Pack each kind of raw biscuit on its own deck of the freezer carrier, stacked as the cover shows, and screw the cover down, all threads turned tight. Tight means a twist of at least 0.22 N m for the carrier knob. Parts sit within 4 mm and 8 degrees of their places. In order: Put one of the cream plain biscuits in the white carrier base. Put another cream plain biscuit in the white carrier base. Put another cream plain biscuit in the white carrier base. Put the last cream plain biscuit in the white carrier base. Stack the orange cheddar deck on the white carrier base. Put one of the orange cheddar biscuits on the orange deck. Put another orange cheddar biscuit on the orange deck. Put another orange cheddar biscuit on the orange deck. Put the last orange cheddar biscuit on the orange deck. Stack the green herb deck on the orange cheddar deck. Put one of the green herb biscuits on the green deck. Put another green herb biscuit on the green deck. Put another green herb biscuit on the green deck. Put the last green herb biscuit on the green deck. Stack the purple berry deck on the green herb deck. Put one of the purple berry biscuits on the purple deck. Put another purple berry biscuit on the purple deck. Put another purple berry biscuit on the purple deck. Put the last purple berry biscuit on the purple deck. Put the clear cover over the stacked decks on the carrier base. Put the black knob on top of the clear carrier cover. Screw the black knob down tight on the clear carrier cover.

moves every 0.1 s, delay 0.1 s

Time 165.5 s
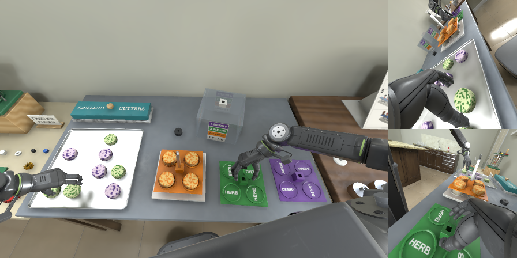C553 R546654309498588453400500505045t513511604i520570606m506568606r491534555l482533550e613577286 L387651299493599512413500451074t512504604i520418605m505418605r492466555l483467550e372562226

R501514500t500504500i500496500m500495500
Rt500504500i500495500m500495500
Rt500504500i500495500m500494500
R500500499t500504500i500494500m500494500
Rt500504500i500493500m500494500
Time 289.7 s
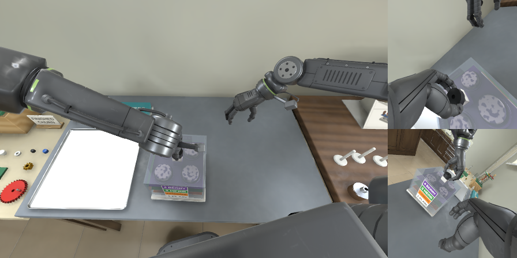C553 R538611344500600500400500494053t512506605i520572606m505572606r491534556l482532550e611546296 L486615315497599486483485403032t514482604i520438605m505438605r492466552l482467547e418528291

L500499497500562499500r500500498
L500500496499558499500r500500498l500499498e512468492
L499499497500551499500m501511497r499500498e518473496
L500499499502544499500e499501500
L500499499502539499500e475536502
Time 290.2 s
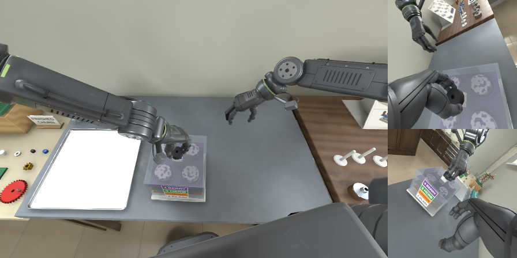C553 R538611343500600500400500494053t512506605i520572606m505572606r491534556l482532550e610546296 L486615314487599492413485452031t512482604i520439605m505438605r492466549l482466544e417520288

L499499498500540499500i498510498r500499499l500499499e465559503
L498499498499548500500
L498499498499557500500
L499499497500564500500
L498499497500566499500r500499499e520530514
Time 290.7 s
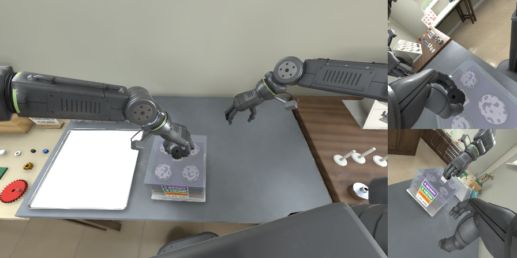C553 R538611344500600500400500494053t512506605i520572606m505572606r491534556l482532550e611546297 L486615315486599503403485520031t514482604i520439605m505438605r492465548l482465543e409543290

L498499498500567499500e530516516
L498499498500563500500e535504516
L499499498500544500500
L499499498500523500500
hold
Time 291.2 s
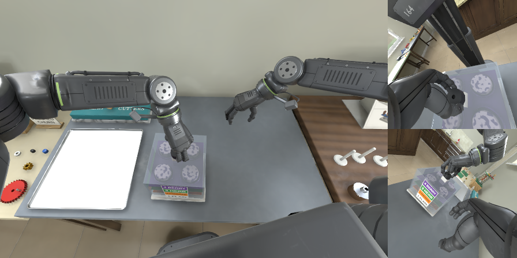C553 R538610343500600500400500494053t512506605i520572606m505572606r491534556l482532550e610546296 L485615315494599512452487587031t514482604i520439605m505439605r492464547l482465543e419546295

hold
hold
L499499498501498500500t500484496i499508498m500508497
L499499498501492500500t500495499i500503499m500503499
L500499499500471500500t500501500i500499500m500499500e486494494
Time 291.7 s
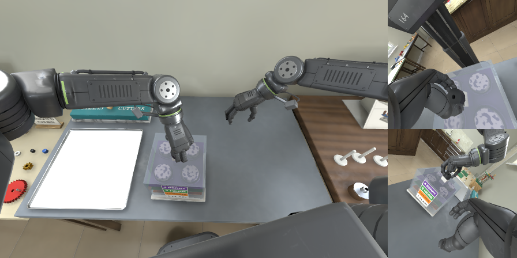C553 R538610343500600500400500494053t512506605i520572606m505572606r491534556l482532550e610546296 L485615315494599512453486587032t514483604i520439605m505438605r492464547l482465543e419546295

L500499499500449500500i500498500
L500499499500434500500t501501500i499498500m500498500e472479485
L500499499500429500500t501502500i499498500m500498500
L501499500500428499500t500505500i500495500m500494500r500501501l500501501e492453487
L502499500500431498500i500495500m500495500r500501504l500500502e519432490
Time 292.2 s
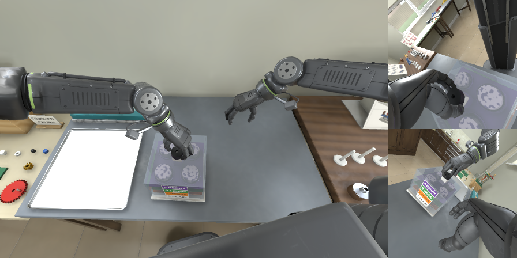C553 R538611344500600500400500494053t512506605i520572606m505572606r491534556l482532550e611546297 L486616315485599503403484516039t514486604i520435605m505434605r492464547l482465543e411536290

L501498499500446498500i500497500m500497500r500501503l500501503e539428493
L500498498500465498500t499501500r500501506l501502505
L499498498500478499500m500501500
L499499498500484499500l500500502
L500501491496487500500r500500502l500500501e515491499
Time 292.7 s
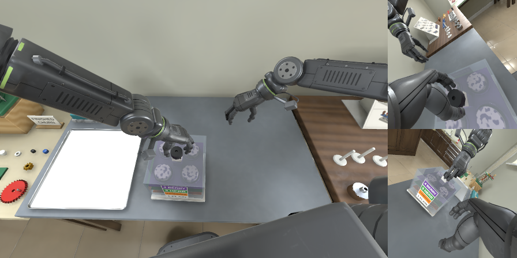C553 R538611344500600500400500494053t512506605i520572606m505572606r491534556l482532550e610546297 L486615315487599495409486461045t513489604i520432605m505432605r492466554l482467549e429511287

L499500495498486500500l500500501e466527503
L498499501501484500500e446542505
L496498506503483500500e458538503
L497499504502484500500l500500501e477526502
L500499500501483500500e487520502
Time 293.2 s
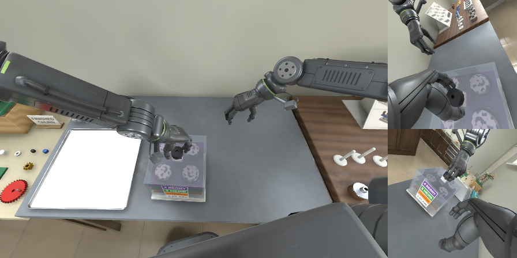C553 R538611344500600500400500494053t512506605i520572606m505572606r491534556l482532550e611546297 L486615315489599491420486442045t513489604i520432605m505432605r492466555l482467550e417521288

L501500499500467500500
L500500499500448500500e498524508
L498500500500434500500
L498499501501428500500e524517516
L498499500501427500500e538507517
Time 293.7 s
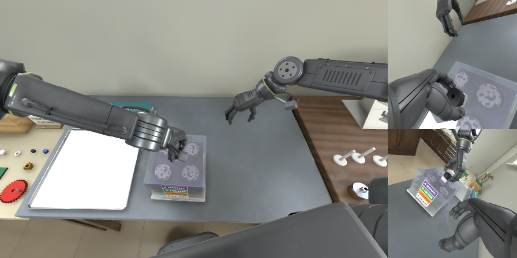C553 R538611344500600500400500494053t512506605i520572606m505572606r491534556l482532550e611546297 L486615315498599485482485403045t513489604i520432605m505432605r492466555l482467550e417531292

L499499499501427501500e554486514
L499499498500426501500e562476509
L499499498500429501500
L498499498500448501500
L498500498500472501500
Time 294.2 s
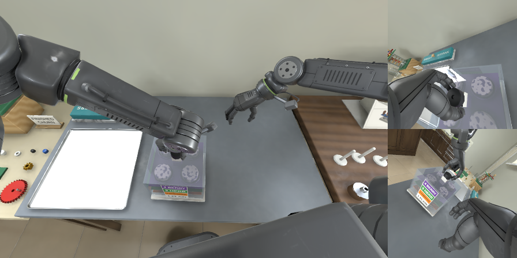C553 R537611344500600500400500494053t512506605i520572606m505572606r491534556l482532550e610546297 L485615316511599491575485435045t513489604i520432605m505432605r492466555l482467550e435527296

L498500498
hold
hold
hold
hold
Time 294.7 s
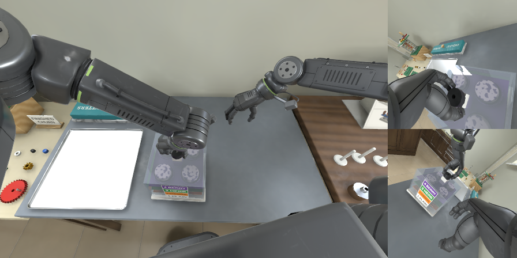C553 R538610344500600500400500494053t512506605i520572606m505572606r491534556l482532550e610546297 L486615315511599492580486442045t513489604i520432605m505432605r492466555l482467550e437527297

L499500499500501500500t500495500i500505500m500505500
hold
L499499499500503500500t500495500i500505500m500505500
L499499499500504500500t500496500i500505500m500505500
L500499498500508500500t500496500i500505500m500505500e500495499
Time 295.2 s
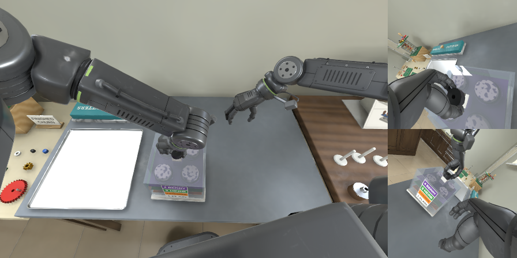C553 R538611344500600500400500494053t512506605i520572606m505572606r491534556l482532550e610546297 L486615316511599491578486439035t513485604i520437605m505437605r492466555l482467550e437527297

L500499498500512500500t500501500i500499500m500501500
L500499498501523500500t500492499i500503500m500504499r500500499l500500499e498486495
L500500499500536500500t501484496i499508498m500508497r500500498l500500498
L501500498500549500500t501478494i499512497m500511496l501500498e476495494
L501499498500559499500r500500498l501500498e454516495
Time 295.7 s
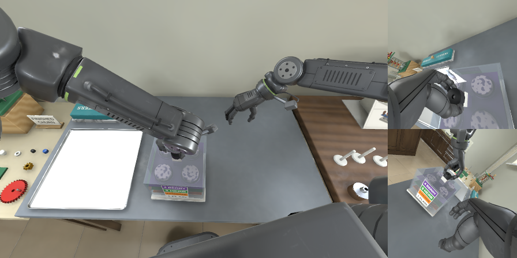C553 R538611344500600500400500494053t512506605i520572606m505572606r491534556l482532550e610546297 L486615316506599487548486413032t513482604i520438605m505438605r492466554l482467549e434523295

L500499498500564499500t501479494i499512497m500512496r500500498l501499498e443524492
L500499498501565499500m500513496r500500498
L500499498501566499500r500500498l500500498
L501499497501565500500r500500498l500500498e477490487
L500499497501562499500
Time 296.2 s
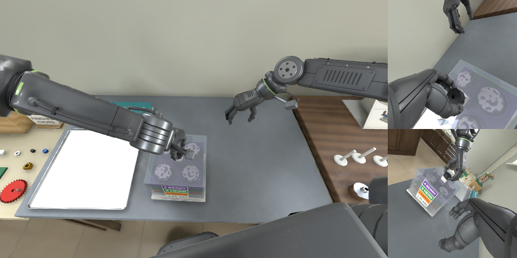C553 R538610344500600500400500494053t512506605i520572606m505572606r491534556l482532550e611546296 L486615315493599487455485412031t513482604i520439605m505438605r492466551l482466546e416527290

L500499496500558499500r500500498l500500498
L499499497500552499500e516474496
L500499499501545499500e499501500
L500499499502541499500r500499498l500499499e476536502
L499499498501541499500e464560502
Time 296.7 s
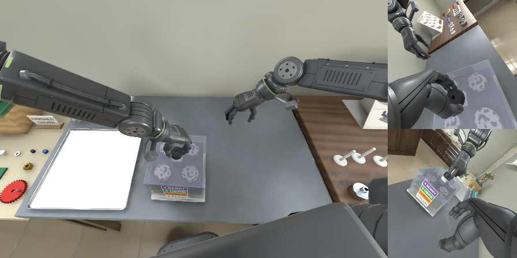C553 R538611344500600500400500494053t512506605i520572606m505572606r491534556l482532550e610546297 L486616315486599496406486468031t513483604i520440605m505439605r492466549l482466544e414524288

L498499498500549500500t501477494i498509498m500510497l500499499
L498499498499558500500
L498499498500565500500i498511498r499499499e508543511
L498499498500567499500e521528514
L498500498500567499500e530516516
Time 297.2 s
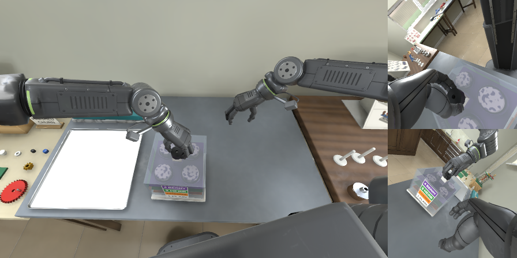C553 R538611344500600500400500494053t512506605i520572606m505572606r491534556l482532550e610546297 L486616315488599507414486550031t514482604i520439605m505438605r491465547l482465543e411546292

L499500498500562500500e535505516
L499499498500543501500
hold
L499499499500507501500
Lt498478493r500499500
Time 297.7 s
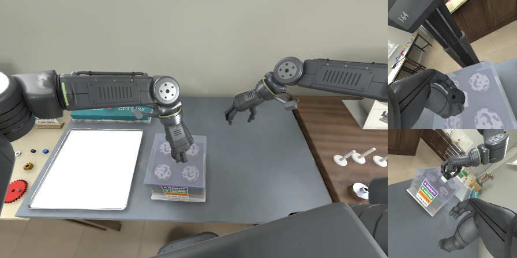C553 R538611344500600500400500494053t512506605i520572606m505572606r491534556l482532550e610546296 L486616315494599512455487588031t514482604i520439605m505439605r491465547l482465543e420547296

Lt498482495i499510498m500510497
Lt498489498i500506499m500506499
L500499499501498500500t500497500i500502500m500502500r500501500
L500499499501491500500t501500500i500499500m500499500r500501500
L500500499500472500500t501501500i499499500e486495494
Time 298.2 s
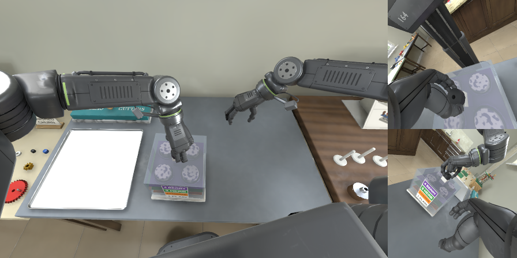C553 R538611344500600500400500494053t512506605i520572606m505572606r491534556l482532550e610546297 L486615315494599512452486587034t514484605i520438606m505438606r491465547l482465543e419547296

L500500499500453500500t501501500i499498500m500498500
L500499499500440500500t501502500i499497500m500498500e475483487
L500499499500436500500t500506500i500494500m500494500r500500501l500500501
L500498499500434499500m500496500r500500503l500501503e487463487
L501498499500437498500t499503500i501497500r500501503e503450490
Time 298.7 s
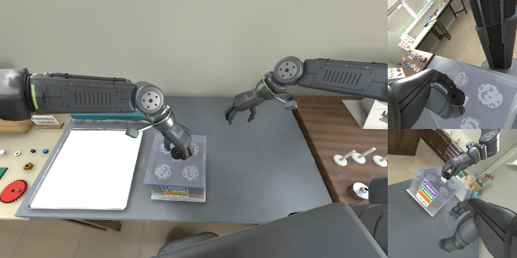C553 R538611344500600500400500494053t512506605i520572606m505572606r491534556l482532550e611546297 L486616315485599503404485523044t514489605i519432606m505432606r491465548l482465544e411538290

L501498499500450498500r500501506l501502505
L501499498500464498500
L500499498500473499500t499500500l500500502
L500499499500476500500r500500502l500500502
L499499498499477500500r500500502e545460495
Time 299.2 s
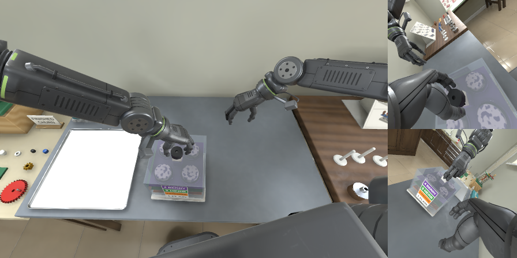C553 R538611344500600500400500494053t512506605i520572606m505572606r491534556l482532550e610546297 L486615315487599496407486465045t513490605i520432606m505432606r492466554l482467549e421517288

L499500496498472500500
L499500496498460500500
L498500501501447500500
L497498504502439499500
L498498503502435499500
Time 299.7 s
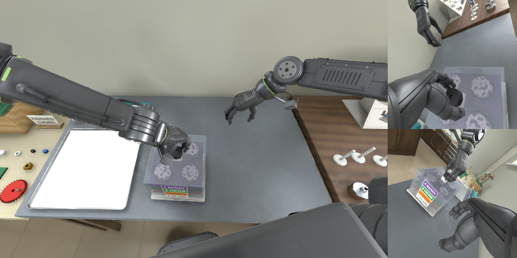C553 R538610344500600500400500494053t512506605i520572606m505572606r491534556l482532550e611546297 L486616315492599487445485418046t513490605i520432606m505432606r492466556l482467550e417524289

L500498501501434500500
L501499500501434500500
L500500499500434501500e539504515
L498500498500434501500e555483510
L497500498500434501500e555479506
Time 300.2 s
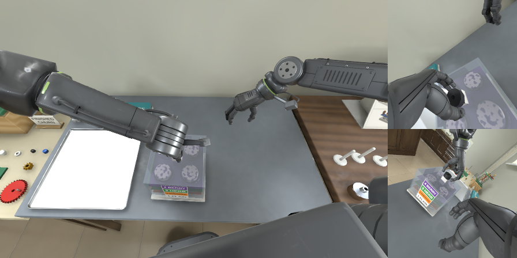C553 R538611344500600500400500494053t512506605i520572606m505572606r491534556l482532550e610546297 L486616316506599487539485409046t513490605i520432606m505432606r492466556l482467550e428529295

L498499498500440501500e538496506
L499499498500460501500
hold
L499500498500494500500
hold
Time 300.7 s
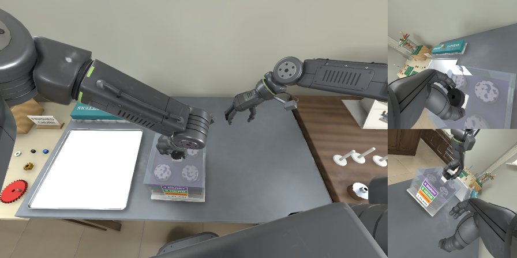C553 R538611344500600500400500494053t512506605i520572606m505572606r491534556l482532550e610546297 L486616316512599492581486443046t513490605i520432606m505432606r492466556l482467550e437528297

hold
hold
Lt500496500i500504500m500505500
L499500499500501500500t500495500i500505500m500506500
L498500499500503500500i500505500
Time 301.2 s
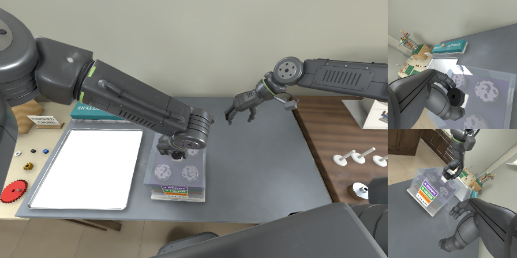C553 R538611344500600500400500494053t512506605i520572606m505572606r491534556l482532550e610546297 L486616316512599492581486443040t513487605i520434606m505435606r492466556l482467550e437528297

L499499499500505500500t500495500i500506500m500501500
L499499498500508500500t500496500i500506500
L500499498500512500500t500499500i500506500e499494498
L500500498500523500500t500493499i499505499m500505499r500500499e500486495
L500500498500536500500t501484496i499509498m500510497r500500497l501500498
